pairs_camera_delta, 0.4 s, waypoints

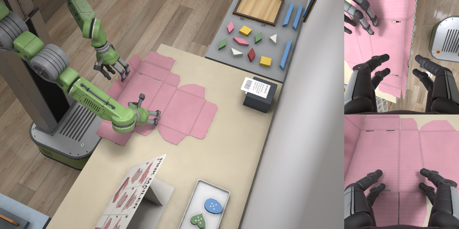R -112 -11 1362, 24 -12 96, 92 34 -19, 82, tips 18 -49 146, 18 49 147, -18 49 147, -18 -48 147. L -236 -170 1380, 25 61 75, -89 -16 43, 55, tips 18 36 147, 18 -35 147, -18 -35 147, -18 35 147. Base. Camera 1179, 2 -53 -85

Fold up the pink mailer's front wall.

R: position x=-6 y=+1 z=+14 rotation rx=+0.4 ry=-0.2 rz=+0.0 grip=+1 thumb thumb_x=+0 thumb_y=+0 thumb_z=+0 index index_x=+0 index_y=+0 index_z=+0 middle middle_x=+0 middle_y=-4 middle_z=+1 ring ring_x=+0 ring_y=-12 ring_z=+0 | L: position x=+1 y=+0 z=+0 rotation rx=+0.2 ry=-0.2 rz=+0.1 grip=+11 thumb thumb_x=+0 thumb_y=+5 thumb_z=+0 index index_x=+0 index_y=-6 index_z=+0 middle middle_x=+0 middle_y=-6 middle_z=+0 ring ring_x=+0 ring_y=+5 ring_z=+0 | base forward=+0 left=+0 turn_left=+0.0
